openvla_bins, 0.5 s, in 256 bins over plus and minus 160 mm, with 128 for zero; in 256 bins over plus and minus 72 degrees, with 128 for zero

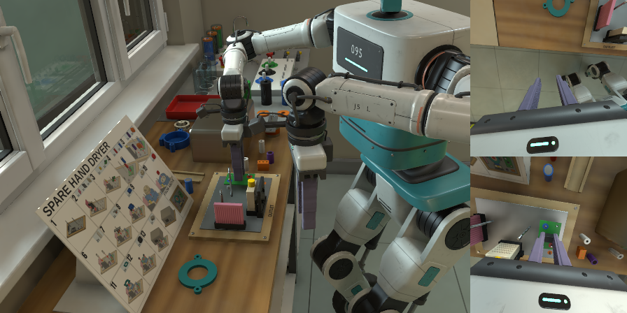R 12 48 1344, 8 86 50, 18 -50 85, 21. L 137 112 925, 8 87 49, -4 -49 87, 40. Base. Camera 764, -8 -86 -50

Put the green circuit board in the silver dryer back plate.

129 136 132 128 129 128 63 128 128 128 128 128 128 80 128 128 128
